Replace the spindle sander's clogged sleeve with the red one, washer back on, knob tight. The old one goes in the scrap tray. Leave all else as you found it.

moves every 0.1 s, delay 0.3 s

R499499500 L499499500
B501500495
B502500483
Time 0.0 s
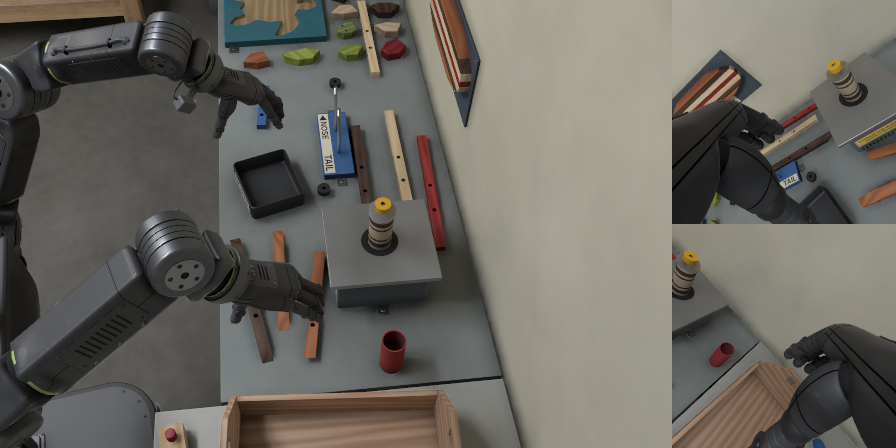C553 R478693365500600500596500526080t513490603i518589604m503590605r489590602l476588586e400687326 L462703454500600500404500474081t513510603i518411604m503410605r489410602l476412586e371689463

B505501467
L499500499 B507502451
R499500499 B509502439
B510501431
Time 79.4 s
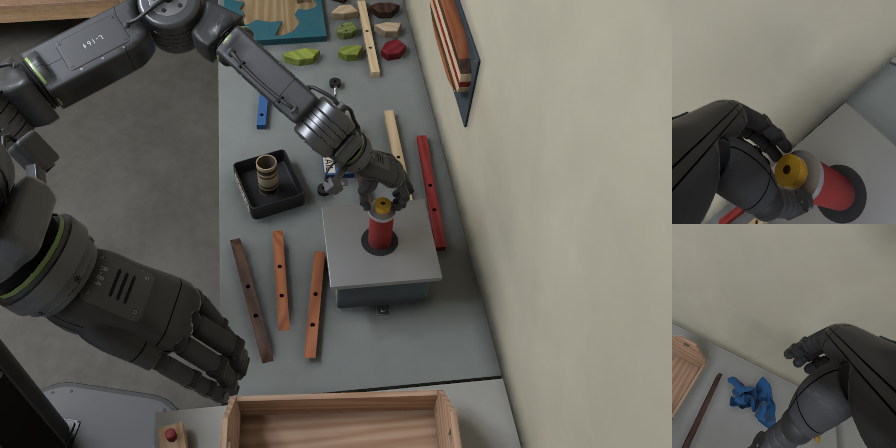C553 R467618313500600500599500485080t513490603i518589604m503590605r489590602l476588586e379612308 L517731437499600500402499479038t513486605i517435605m503436605r489436602l477434592e435666477

hold
hold
Lt500493499i500505500m500505500r500506500l500504500
Lt500487499i500510500m500511500r500511500l500509500
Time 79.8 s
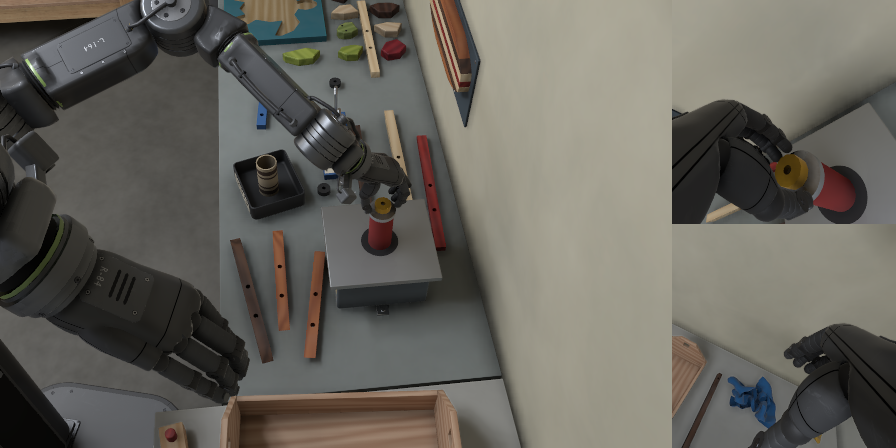C553 R467618313500600500599500485080t513490603i518589604m503590605r489590602l476588586e379612308 L517731437500600500406500467038t513486605i517435605m503436605r489436602l477434592e436665474

Lt500487500i500511500m500511500r500512500l500510500
Lt500490500i500511500m500510500r500506500l500511500
Lt501493498i500503499m500500499r500501500l500503500
Lt502478491i500510496m500503497
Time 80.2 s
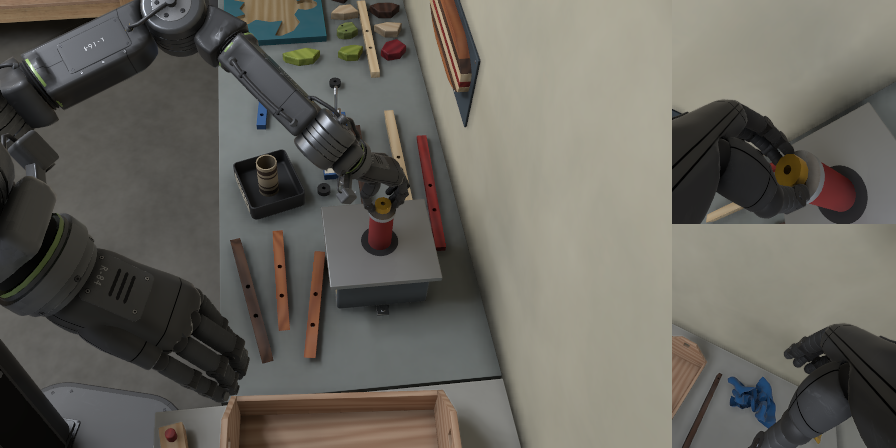C553 R467618313500600500599500485080t513490603i518589604m503590605r489590602l476588586e379612308 L517731437500600500406500467022t513478605i517443605m503444605r489445602l477441592e436665474

Lt504466482i499517492m500507495
Lt504466482i499518493m501509496
Lt505465482i499521492m501511496r500502500l500502500
L500498500t505466483i500522492r500503500l500503500
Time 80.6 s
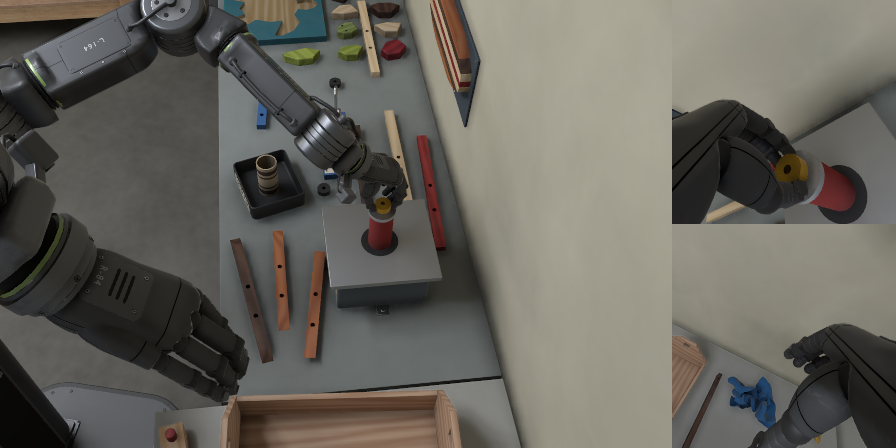C553 R467618313500600500599500485080t513490603i518589604m503590605r489590602l476588586e379612308 L517731437500600500406500467019t513475604i518443605m503444604r489446602l477445592e436665474

hold
hold
hold
hold
L500498500500502500500
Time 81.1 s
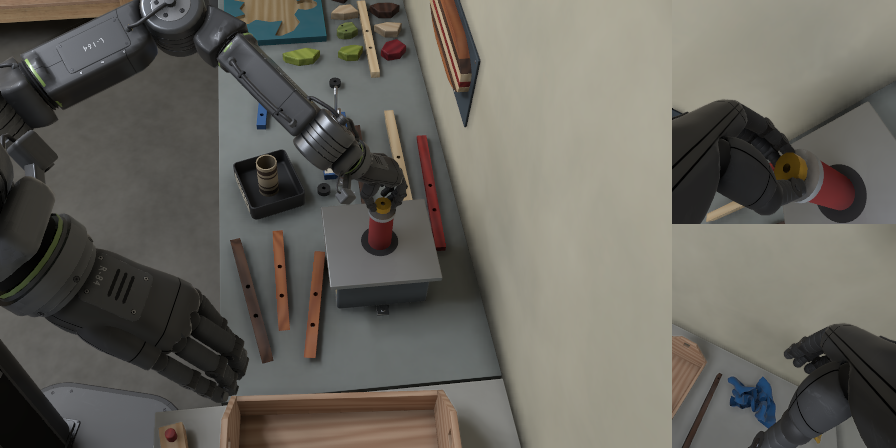C553 R467618313500600500599500485080t513490603i518589604m503590605r489590602l476588586e379612308 L517731437500600500406500467018t512475604i518443605m503445605r489449602l477447592e436665474

L500498500500507500500
L500498500500514500500
L499498500500520500500
L499498500500523500500
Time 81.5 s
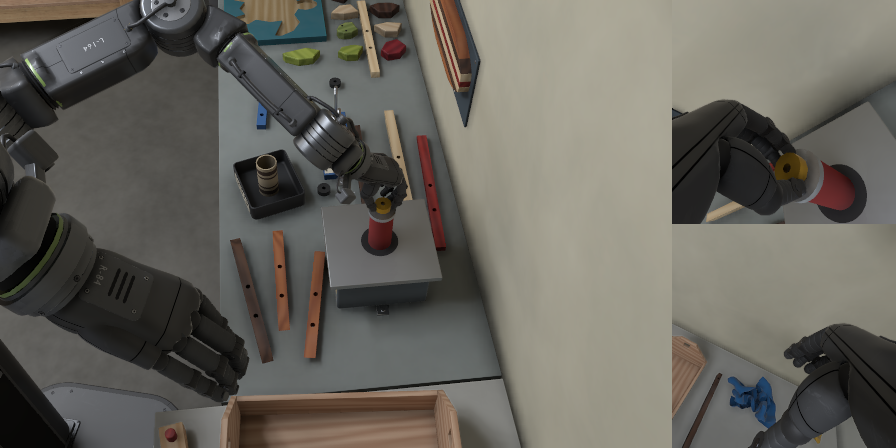C553 R467618313500600500599500485080t513490603i518589604m503590605r489590602l476588586e379612308 L517731437500600500405500468018t512475604i518443605m504445605r489449602l477448592e436665475

L499498499500525499500
L499499499500525499500
L499499499500526500500
L500498499500526500500e497504505
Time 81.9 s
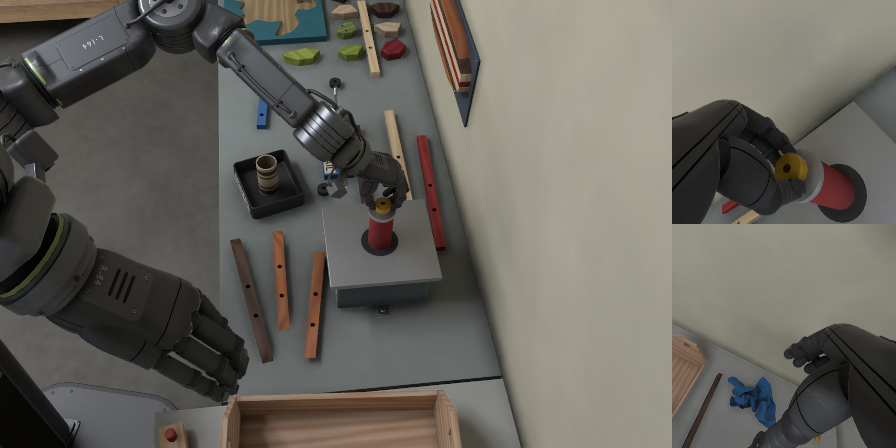C553 R467618313500600500599500485080t513490603i518589604m503590605r489590602l476588586e379612308 L517731437499600500401499490018t512475604i518443605m504445605r489449602l477448592e434666479

L500498499500526500500
L499498499500525500500
L499498499500525500500
L499499499499525500500
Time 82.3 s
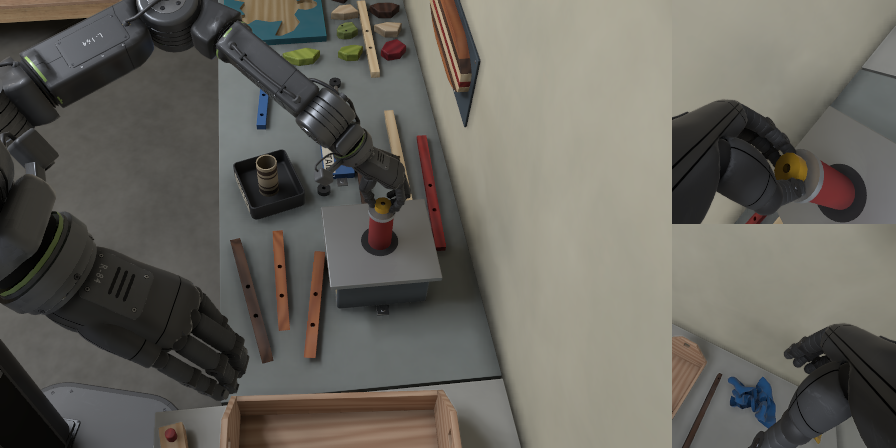C553 R467618313500600500599500485080t513490603i518589604m503590605r489590602l476588586e379612308 L517731437499600500402499520018t512475604i518443605m504445605r489449602l477448592e432668482

L499498499499526500500t507465482
L499498499500526500500
L499498498500526500500
L498499498500526500500
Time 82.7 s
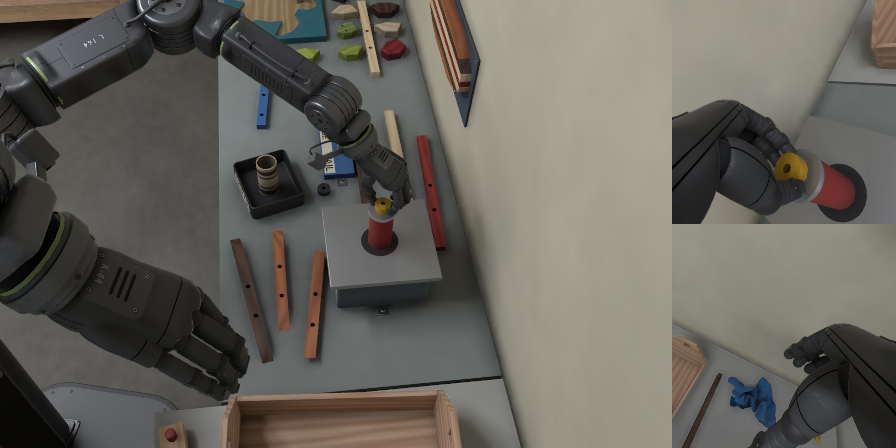C553 R467618313500600500599500485080t513490603i518589604m503590605r489590602l476588586e379612308 L517731438500600500412500548018t512475604i518443605m504445605r489449602l477448592e432672483

L498498498500526500500
L498498498500524500500
L498498498500522500500
L498498497500516500500
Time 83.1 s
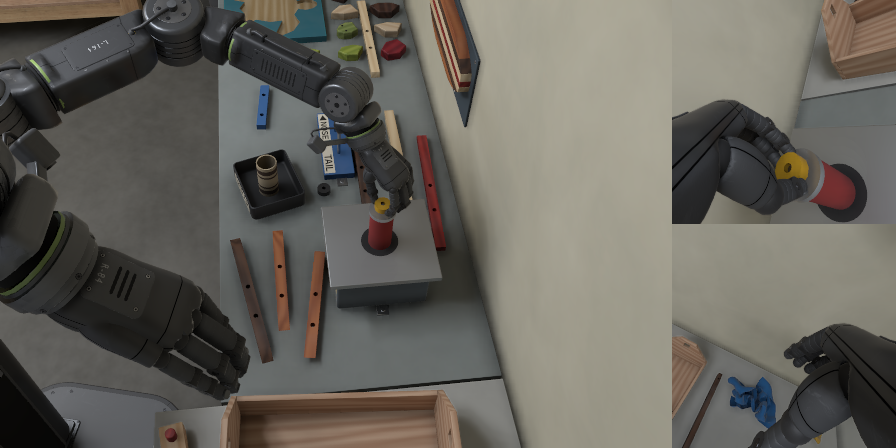C553 R467618313500600500599500485080t513490603i518589604m503590605r489590602l476588586e379612308 L517731438500600500430500572018t514475604i518443605m504445605r489449602l477448592e433677481

L498498497500510500500
hold
hold
hold
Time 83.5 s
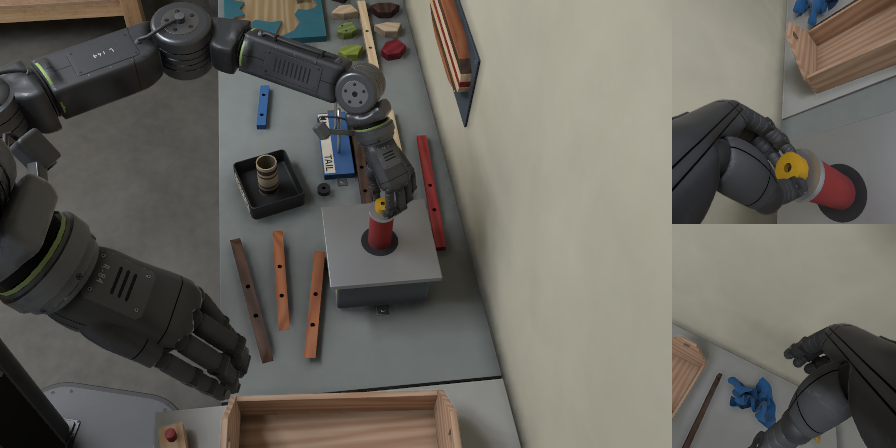C553 R467618313500600500599500485080t513490603i518589604m503590605r489590602l476588586e379612308 L517731438500600500449500586018t514475604i518443605m504445605r489449602l477448592e436680478

Lt503473488i499517495m500507498
L498497498t501490497i499506498m500503499
Lt500501500i500499500m500499500r500499500l500499500
L498498498t500501500i500499500m500499500r500498500l500498500
Lt500501500i500498500m500498500r500497500l500497500
L498500499500498500500t500501500i500497500m500497500r500497500l500497500
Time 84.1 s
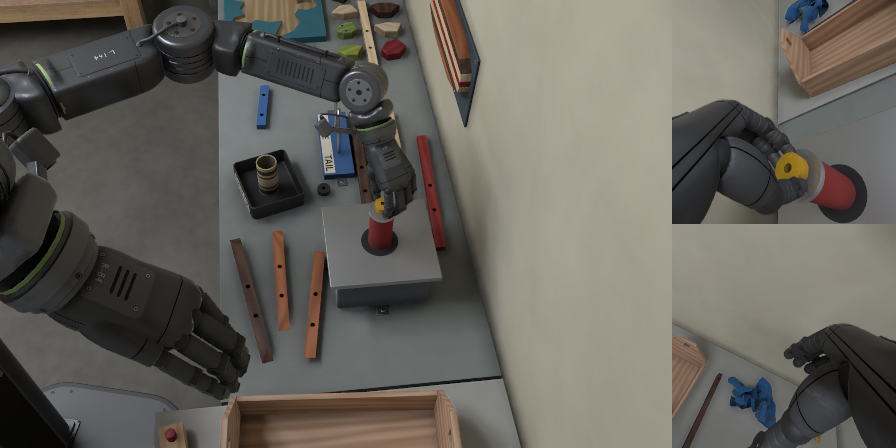C553 R467618313500600500599500485080t513490603i518589604m503590605r489590602l476588586e379612308 L517731438500600500451500587020t514476604i518443605m503445605r489449602l477448592e436680477

L498500499500489500500t500505499i500494500m500494500r500493500l500493500e496495505
L498500500500477500500t500508499i500493500m500493500r500490500l500490500
L499499500500463500500t500507500i500496500r500490500l500490499
L498499499500453499500t500503500i500499500r500494500e491473511
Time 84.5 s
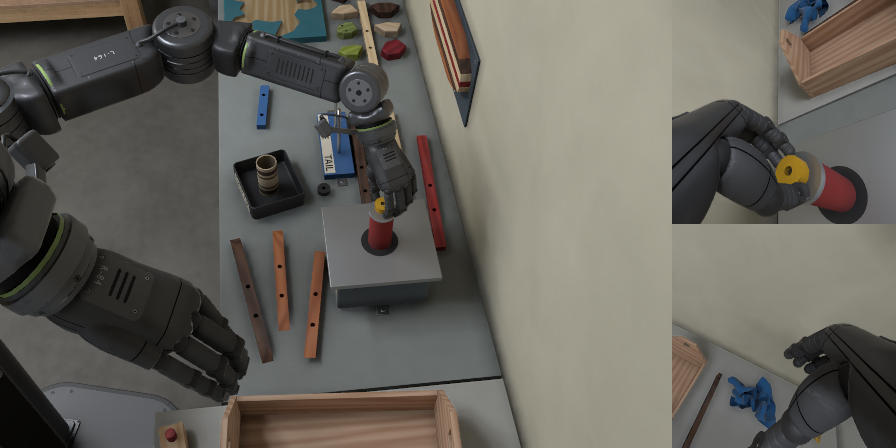C553 R467618313500600500599500485080t513490603i518589604m503590605r489590602l476588586e379612308 L517730437500600500450500587026t513480605i518440605m503442605r489446602l477444592e436680478

L498499499500448499500
L498498498500446499500
L499498498499445499500e505482489
L500498499500445499500
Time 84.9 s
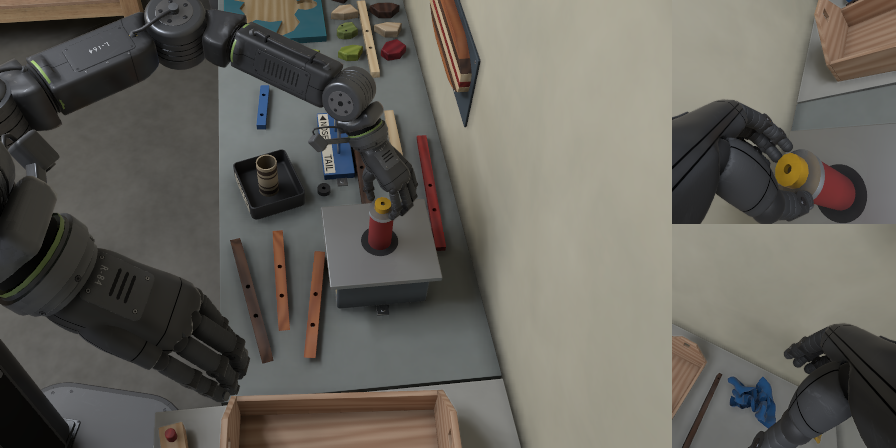C553 R467618313500600500599500485080t513490603i518589604m503590605r489590602l476588586e379612308 L517731437499600501418499558038t513487604i518435605m503436605r489435602l476434591e432672483

L500498500500449499500t499500501
L500499500500457499500
L499499500500471499500
Lt500499500
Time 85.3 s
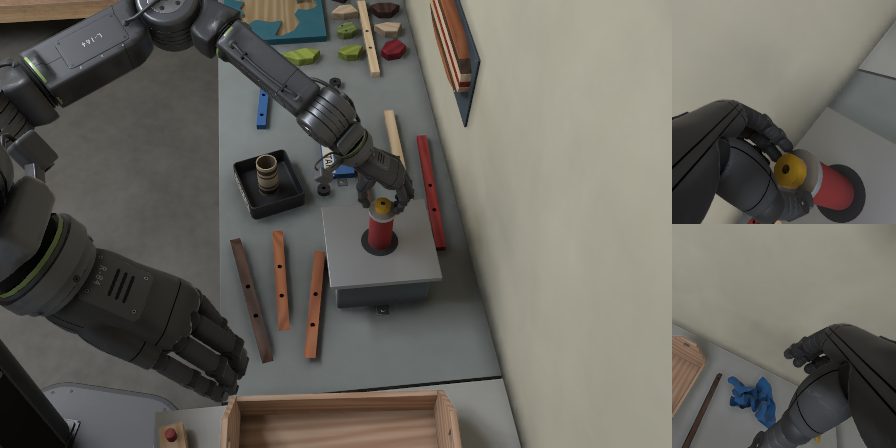C553 R467618313500600500599500485080t513490603i518589604m503590605r489590602l476588586e379612308 L517731437499600500400499499038t513486604i518435605m503436605r489435602l476433591e434666479

hold
hold
hold
Lt500494500i500505500m500505500r500506500l500507500
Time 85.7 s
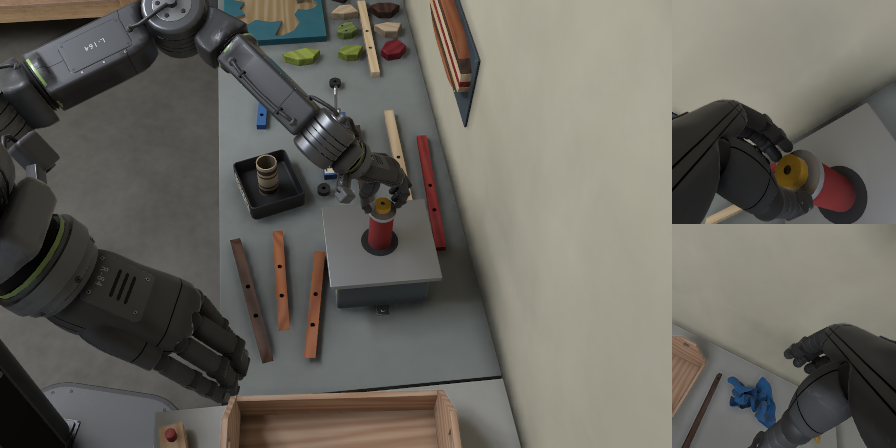C553 R467618313500600500599500485080t513490603i518589604m503590605r489590602l476588586e379612308 L517731437501600500406500467038t513486605i518435605m503436605r489435602l476433591e436666475

Lt500489500i500511500m500511500r500512500l500513500
Lt500488500i500512500m500512500r500513500l500514500
Li500509500r500505500l501504500
Lt501490497i499504499m500500499r500501500l501500500
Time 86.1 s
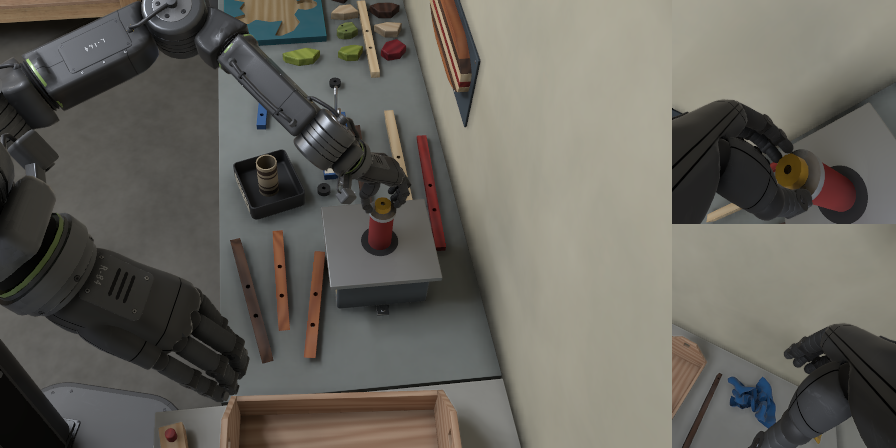C553 R467618313500600500599500485080t513490603i518589604m503590605r489590602l476588586e379612308 L517731437500600500406500467028t513481605i518440605m503440605r489441603l476440591e436666475

Lt503476490i499511496m501504497
Lt505464481i499518492m501508495
Lt504465482
Lt504465482i498521492m500513496r500503500l500503500
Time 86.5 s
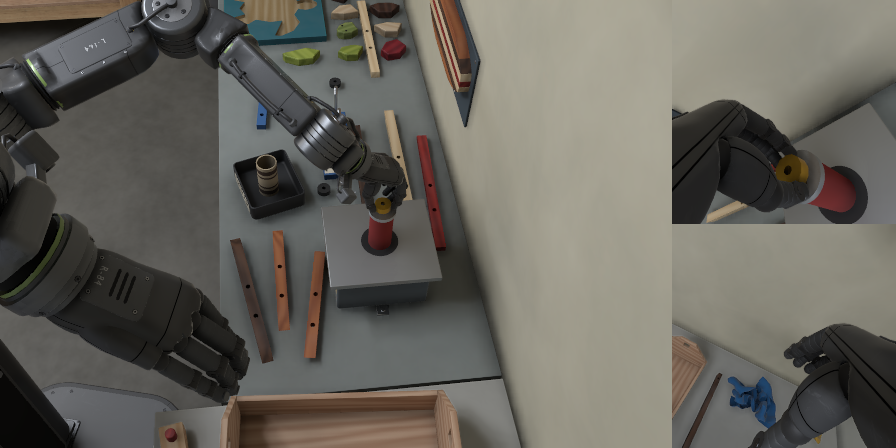C553 R467618313500600500599500485080t513490603i518589604m503590605r489590602l476588586e379612308 L517731437500600500406500467020t513477605i518444606m503443605r489446603l477445591e436666475

hold
Li498522492
hold
hold
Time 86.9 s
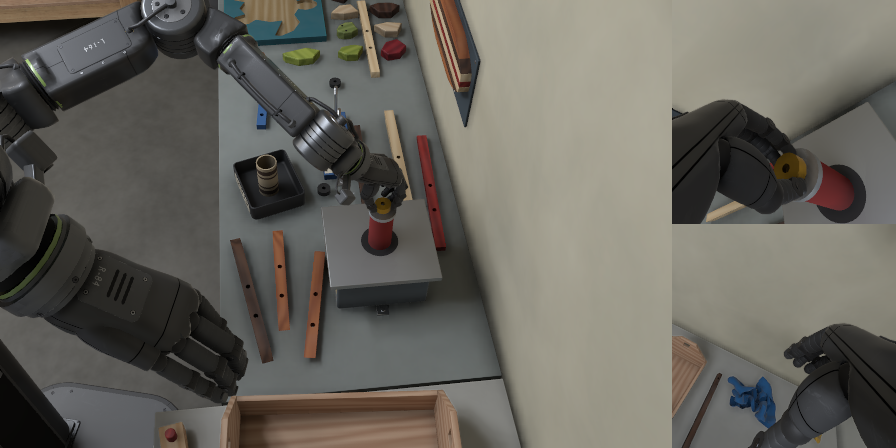C553 R467618312500600500599500485080t513490603i518589604m503590605r489590602l476588586e379612308 L517731437500600500406500467018t513475604i517444605m502444605r489448603l477447591e436666475

hold
L499499501500502500500
L499499501500507500500
L499499501500513500500t502465482i501522491
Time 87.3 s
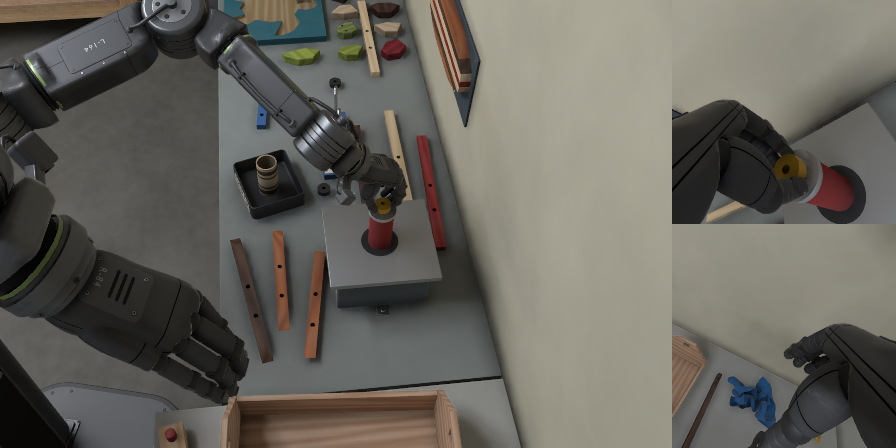C553 R467618312500600500599500485080t513490603i518589604m503590605r489590602l476588586e379612308 L517731437500600500406500467018t514475604i516443605m502445605r489449603l477448591e436666475

L499499501500519500500
L499499501500523500500e494502510
L499499501500525500500t500465482
L500499500500526500500
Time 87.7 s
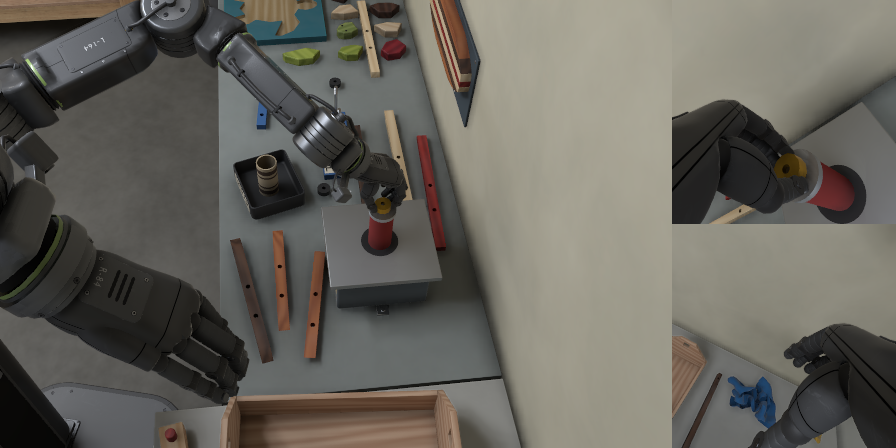C553 R467618313500600500599500485080t513490603i518589604m503590605r489590602l476588586e379612308 L517731437500600500402500479018t515475604i517444605m502445605r489449603l477448591e435667477

L500499500500526500500
L500499500500526500500
L499499501500526500500
L500499501500526500500
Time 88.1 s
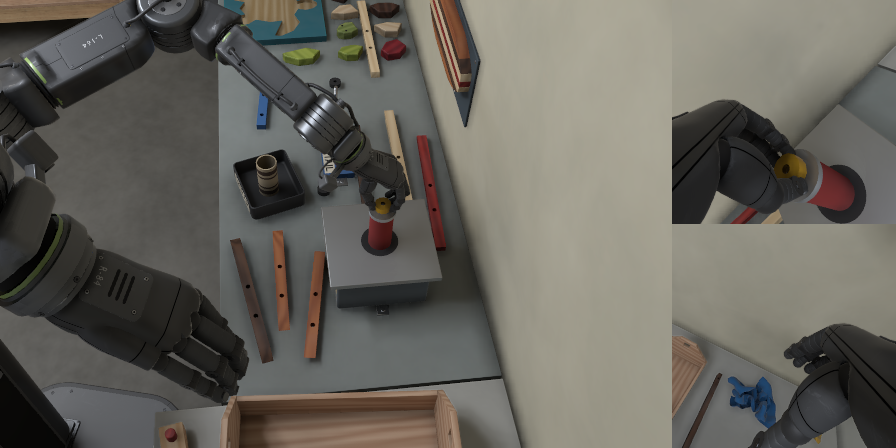C553 R466618313500600500599500485080t513490603i518589604m503590605r489590602l476588586e379612308 L517731437500600500400500508018t514475604i517444605m502445605r489449603l477448591e433668481

L500499500499526500500
L500499500499526500500
L499499500499526500500
L500499500500526500500t500465482m502512495
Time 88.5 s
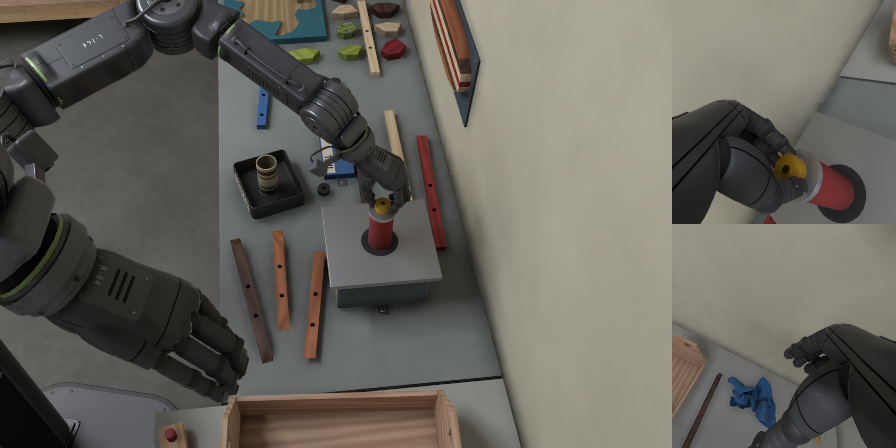C553 R467618313500600500599500485080t513490603i518589604m503590605r489590602l476588586e379612308 L516731437500600501407500538018t514475604i517444605m502445605r489449603l477448591e432671483

L499499500500526500500
L499499499500526500500e507511491
L499499499500526500500
L499499499499524500500
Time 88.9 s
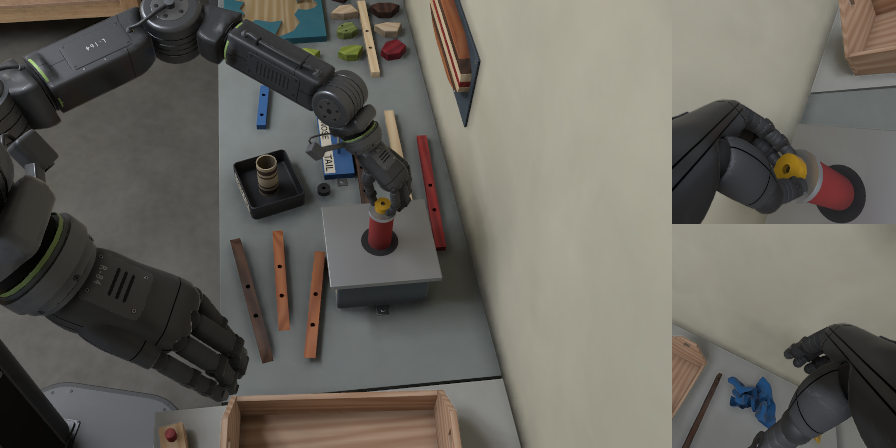C553 R467618313500600500599500485080t513490603i518589604m503590605r489590602l476588586e379612308 L516731437500600500423499563018t514475604i518444605m503444605r489449603l477448591e432676483

L499499499499522500500
L499499499499517500500
hold
hold
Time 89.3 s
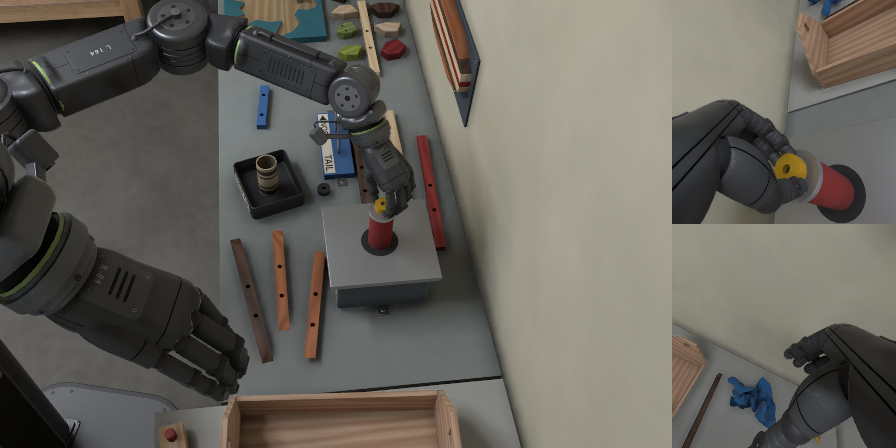C553 R467618313500600500599500485080t513490603i518589604m503590605r489590602l476588586e379612308 L516731438500600500443500582018t514475604i518444605m503444605r489449603l477448591e435679480

hold
Lt499466482i499521492m501512494
hold
Lt498473488i500516494m501510496
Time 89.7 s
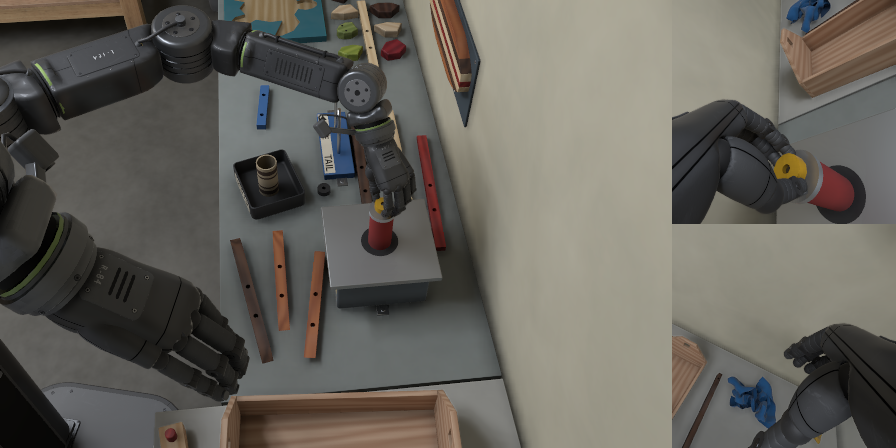C553 R467618313500600500599500485080t513490603i518589604m503590605r489590602l476588586e379612308 L516731438500600499450500587018t513475604i517444605m503444605r489449603l477448591e436681478

L500498499501501500500t499490497i501506498m500503499
L500497499t500501500i501500500m500500501r500499500l500499500
Lt500501500i500499500m500499500r500498500l500498500
Lt499501500i500498500m500498500r500497500l500497500
L498499499t499501500i500498500m500497500r500497500l500497500
L498500499500498500500t499505499i500495500m500494500r500493500l500493500
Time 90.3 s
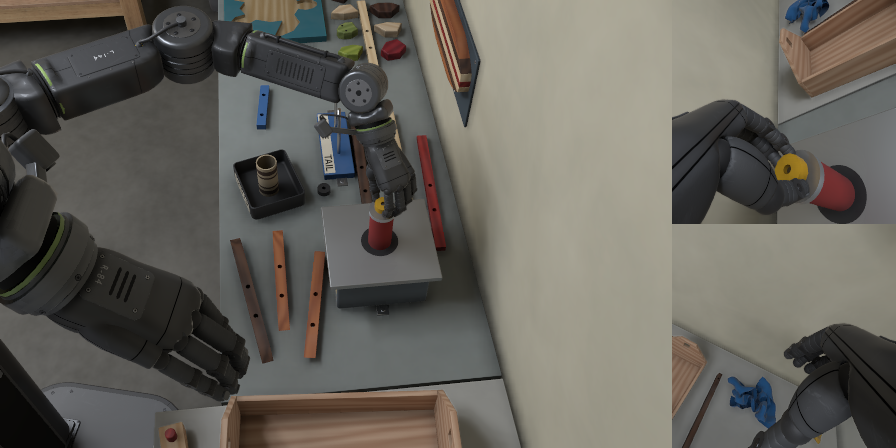C553 R467618313500600500599500485080t513490603i518589604m503590605r489590602l476588586e379612308 L517731437499600500451500587022t515478605i518443605m503444606r489449603l477447591e436680477

L498500499500489500500t498509499i500493500m500493500r500490500l500489500
L499500500500477500500i500495500m500495500r500490500
L499499500500464499500t499503500i500498500e490483515
L498499499500454499500
